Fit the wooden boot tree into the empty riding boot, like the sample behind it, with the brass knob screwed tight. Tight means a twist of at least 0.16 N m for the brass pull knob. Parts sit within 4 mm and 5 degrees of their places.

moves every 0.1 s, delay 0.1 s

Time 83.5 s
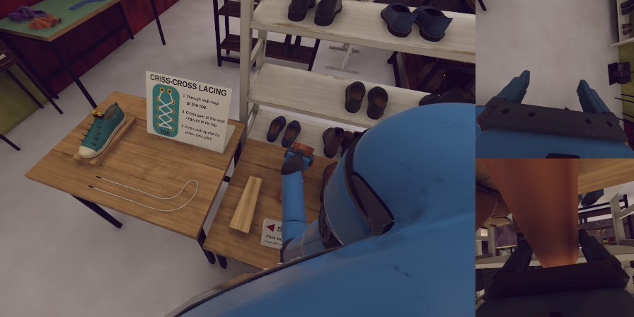C554 R575702401547545576414504551090e540659279 L338679185445582484430465562094e443659214 E468554

R500479493514508491500
R498481491513508491500
R496482491513508490500
R494484489513509490500
R491486487513509490500
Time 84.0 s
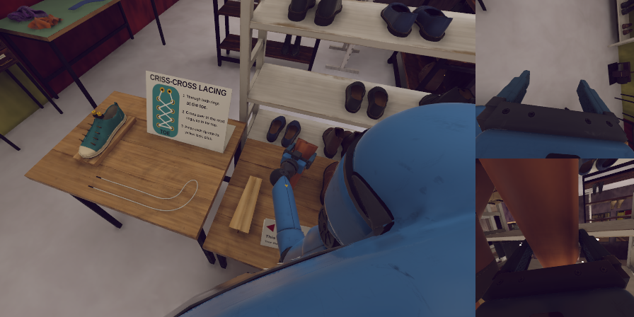C554 R573692396564517575424505564090e539659276 L338679185445582484430465562094e443659215 E468554

R488487485513508490500
R485489481512508490500
R483491477512509489500
R482494476512509489500
R480497476511508490500
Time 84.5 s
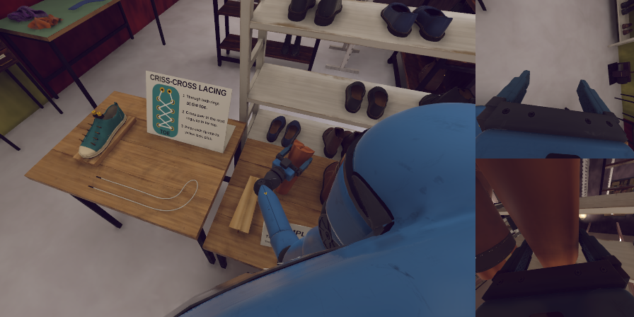C554 R565686387575488565434503575090e538659279 L338679185445582484430465562094e443659215 E468554

R481500479509508491500
R484502483507507493500
R491504490504504497500
R497504496501502500500
hold
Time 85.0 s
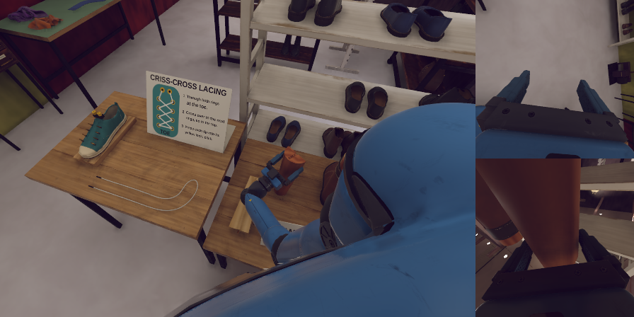C554 R557685378577468554443500582090e535658285 L338679185445582484430465562094e443659215 E468554

hold
hold
R494505496502500497500
R487505491505500493500
R490505493503500496500 L500499501
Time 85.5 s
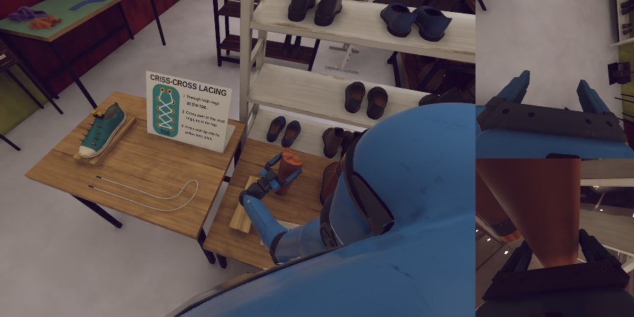C554 R553684375575459552443500582090e533658288 L338679185445582484430465562094e443659215 E468554

R496505498500500500500
hold
hold
R501506500499501501510
hold
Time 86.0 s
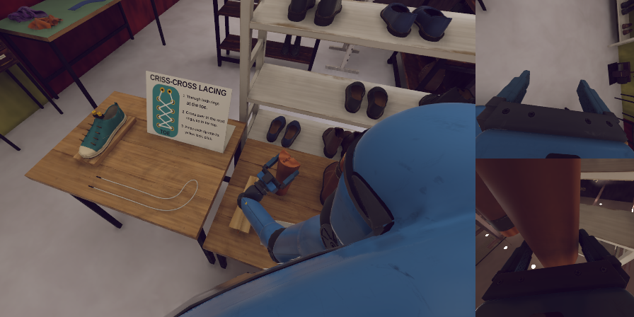C554 R552684375574457552443501582090e532657289 L338679185445582484430465562094e443659215 E468554

R502506500499500502500
R502506500
hold
hold
R500499499
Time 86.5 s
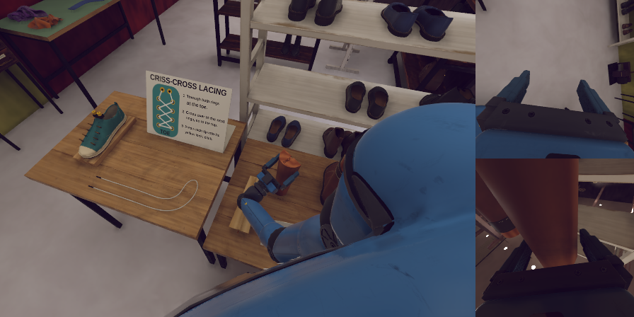C554 R552686374575459552443500582094e532657288 L338679185445582484430465562094e443659214 E468554

R493495494
R485490489
R482481487
R483475488500500502500
R488481492500499511500
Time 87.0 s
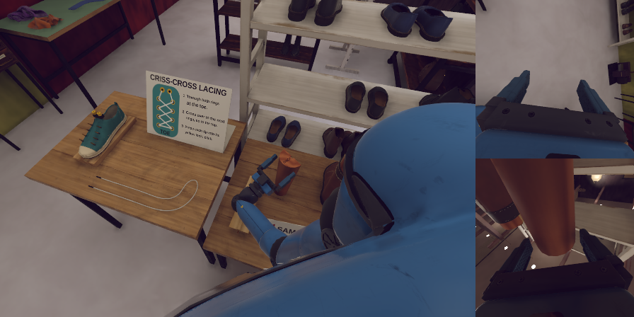C554 R545678369576461552443499582094e535659280 L338679185445582484430465562094e443659214 E468554

R494490495499498521500
R498497498499497528500
R499500499499498531500
R499501499499500531500
R499502500500500532500
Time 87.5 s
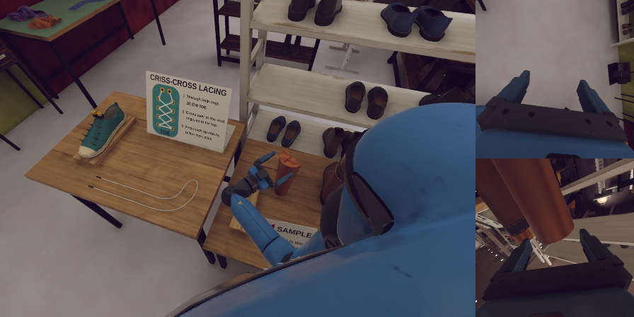C554 R543676368583504555448472581094e540659271 L338679185445582484430465562094e443659215 E468554

R499502500501502532500
R499502499501503532500
R498502500500504532500
R498501500501505531500
R498500500501505531500
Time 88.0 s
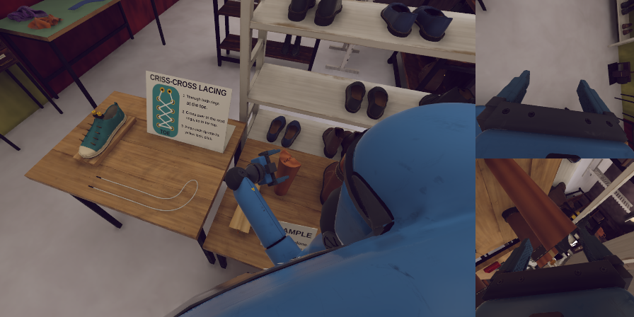C554 R542677368566555551483445582094e541659269 L338679185445582484430465562094e443659215 E468554

R498500500501506532500
R498499501502507532500
R497498502503507531500
R498497502503507531500
R498496502503507531500
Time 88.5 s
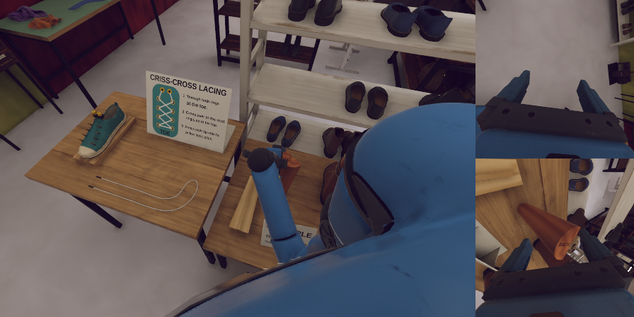C554 R541676369530583548529445578094e540659269 L338679185445582484430465562094e443659214 E468554

R499494503504507531500
R500492505504507530500
R501491505504507530500
R502490506505508531500
R503489507505508531500
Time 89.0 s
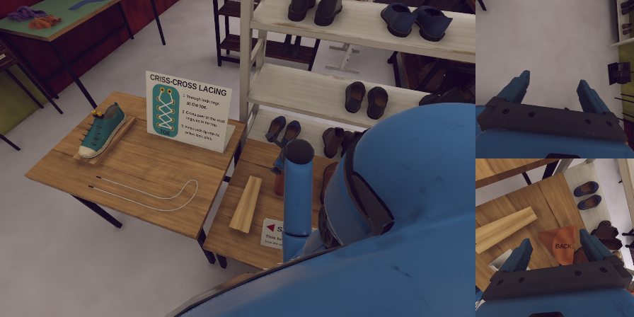C554 R542671371487583554567467567094e539659269 L338679185445582484430465562094e443659214 E468554

R504488508506507530500
R505487508506506527500
R505488507505505524500
R505490506504504519500
R504492505503503515500
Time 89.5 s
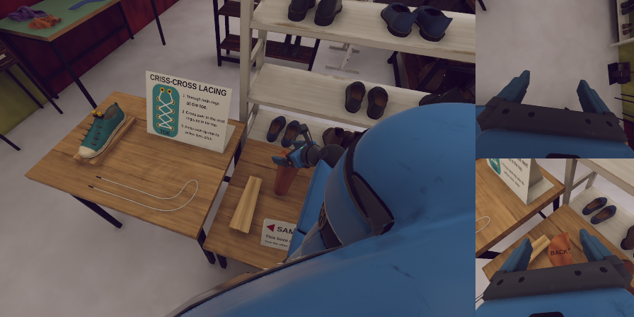C554 R544665375460566563581494558094e539659271 L338679185445582484430465562094e443659215 E468554

R502495503502502509500
hold
hold
R499511502500500500500
R499523504
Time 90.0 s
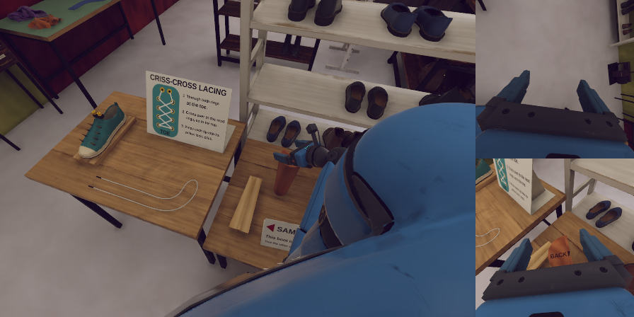C554 R545668377456562565583500556094e539659271 L338679185445582484430465562094e443659215 E468554

R500526503
R500523501
R500520499
R500517499
R500510500
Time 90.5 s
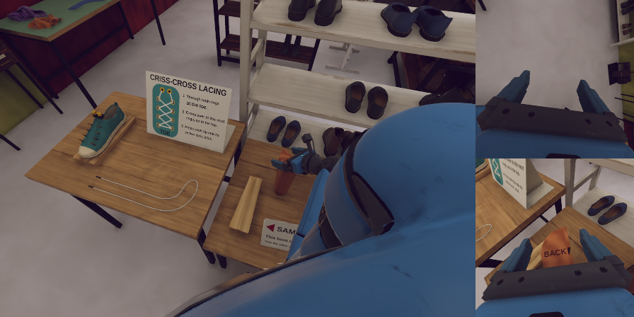C554 R545679377456562565582500557094e537659268 L338679185445582484430465562094e443659215 E468554

R500504500
hold
hold
hold
R500500500500500501460
R500500500500500501460
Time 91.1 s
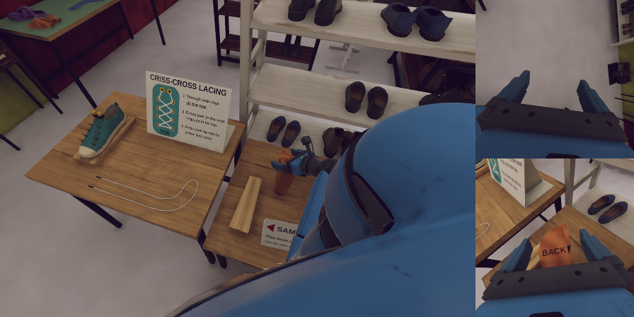C554 R545679377455561565583500556094e537659268 L338679185445582484430465562094e443659215 E468554

R500500500500500500460
hold
R500499500500500500460
R500499500500500500460
R500500500500500500460
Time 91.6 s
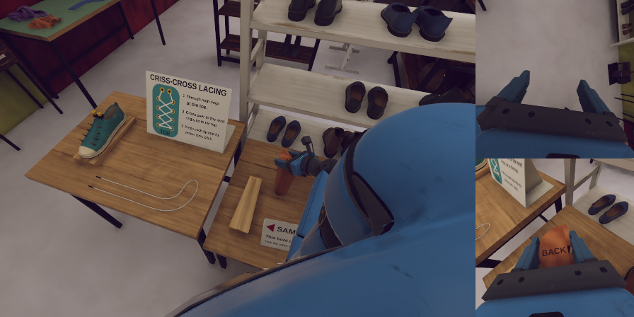C554 R544679377455561565583500556057e537659268 L338679185445582484430465562094e443659214 E468554

R500500500500500500490
R500493500500500500490
R500481500500500500490
R502468501501501500500
R504460503501503500500
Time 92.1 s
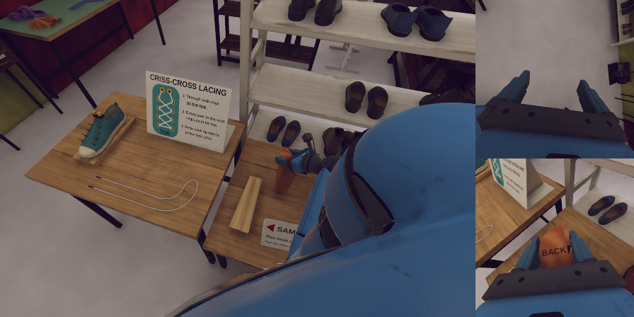C554 R545670377456561566583501555057e538659269 L338679185445582484430465562094e443659214 E468554

R507455507500505499500
R509454511500506499500
R511455514501506500500
R513456515501507500500
R514457516500507500500
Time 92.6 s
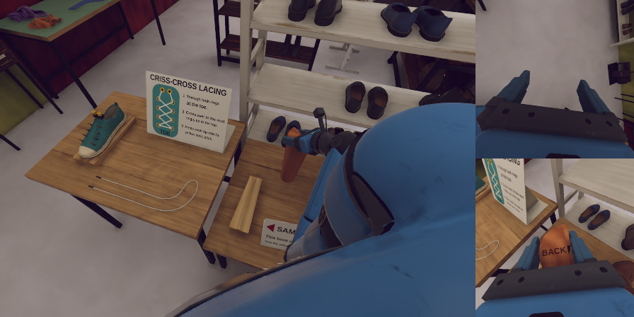C554 R550648383464561570589500546057e544658283 L338679185445582484430465562094e443659214 E468554

R513458516500507500500
R512462514501506500500
R510467511501505499500
R507477508500504500500
R503489504500502500500
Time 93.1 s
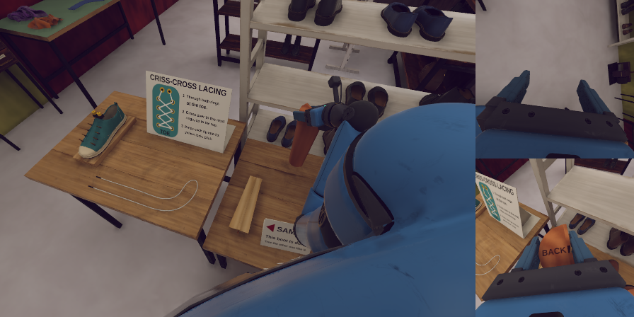C554 R556629390471562573593500536057e552654300 L338679185445582484430465562094e443659214 E468554

hold
hold
hold
B500501499
B498505496
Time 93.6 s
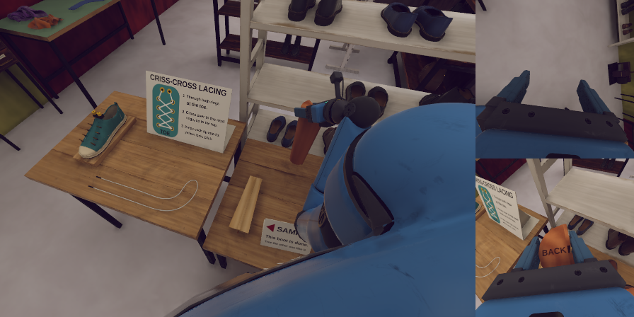C554 R556629391472561574593500536057e552654300 L338679185445582484430465562094e443659214 E468554

R500499499 B495510493
B492516489
B490522485
B488527482
B486531479
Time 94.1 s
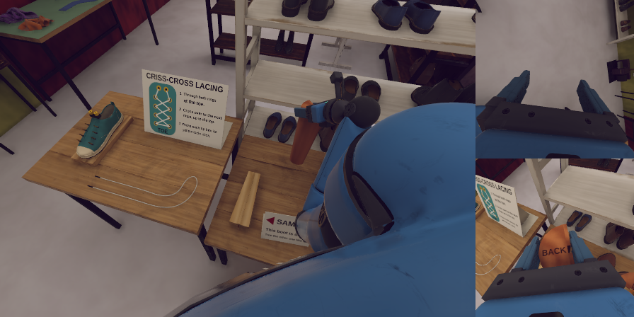C554 R556629391472561574593500536057e552654302 L338679185445582484430465562094e443659215 E468554

B484534476
B482538473
B481541471
B481543469
B480545469
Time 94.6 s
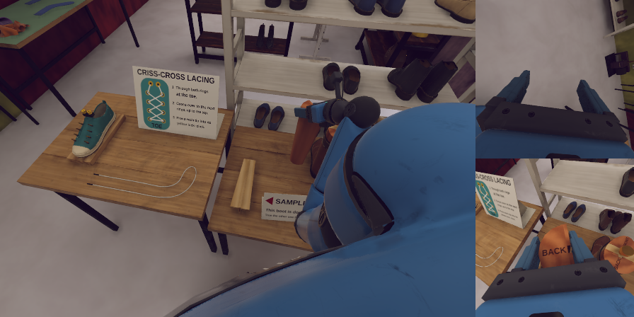C554 R556629391472561574593500536057e551654300 L338679185445582484430465562094e442659214 E468554

B479546468
B479547467
B480546468
B480545469
B480543470
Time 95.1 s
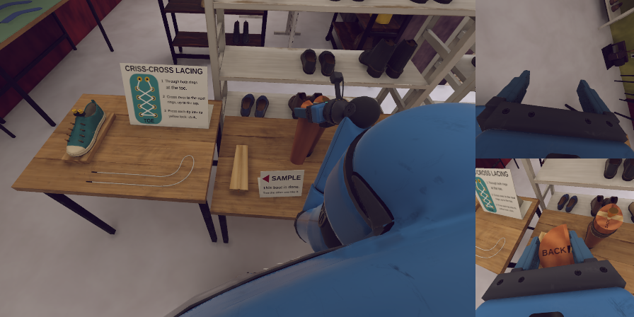C554 R556629391472561574593500536057e552654303 L338679185445582484430465562094e444659216 E468554

B481541471
B483537474
B485534476
B486530479
B488526482
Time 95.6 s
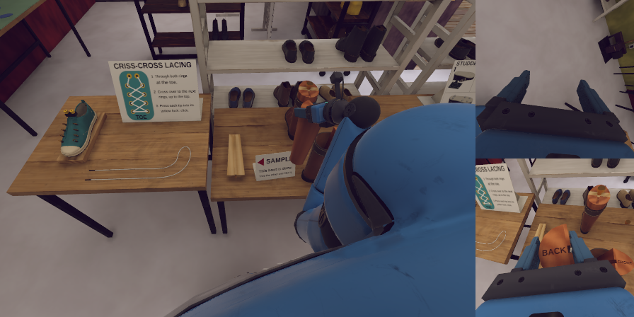C554 R556629391472561574593500536057e552654301 L338679185445582484430465562094e443659215 E468554

B490520486
B493515489
B495510493
hold
hold
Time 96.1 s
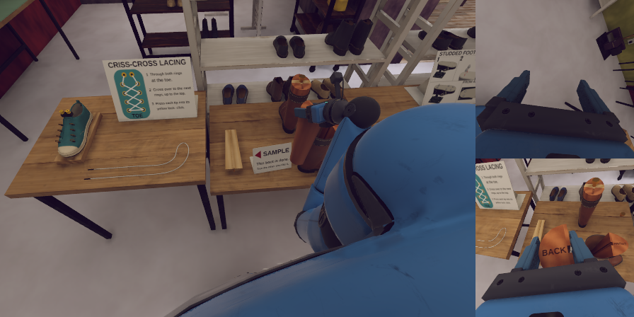C554 R556629391472561574593500536057e552654301 L339679185445582484430465562094e443659215 E468554

hold
hold
hold
hold
hold
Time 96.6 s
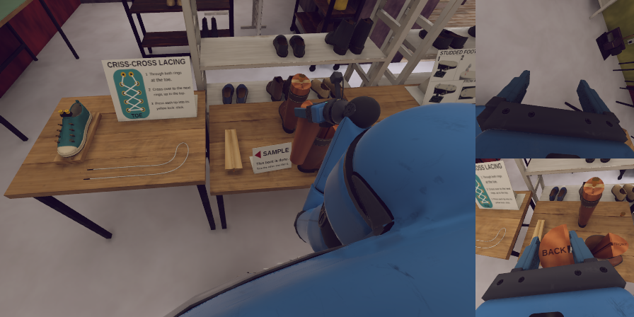C554 R556629391472561574593500536057e552654300 L338679185445582484430465562094e443659214 E468554

hold
hold
hold
hold
hold
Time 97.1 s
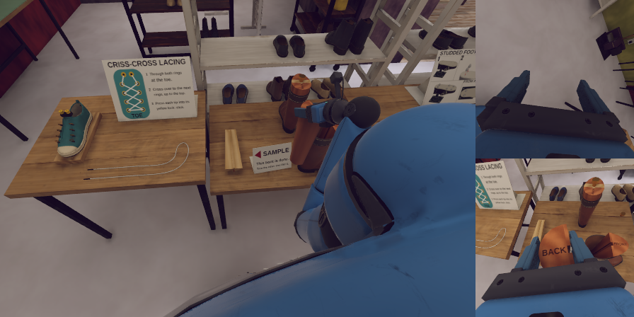C554 R556629391472561574593500536057e552654300 L338679185445582484430465562094e442659214 E468554

hold
hold
R500487508500501500500
R500475516500502500500
R502467522500503500500
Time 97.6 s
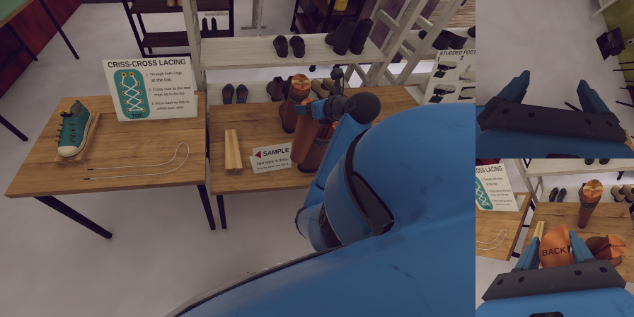C554 R556622395473562574594500534057e554651306 L338679185445582484430465562094e443659214 E468554

R506463526500504500500
R513460527501504500500
R519462526501504500500
R529468523500505500500
R537474519500506500500
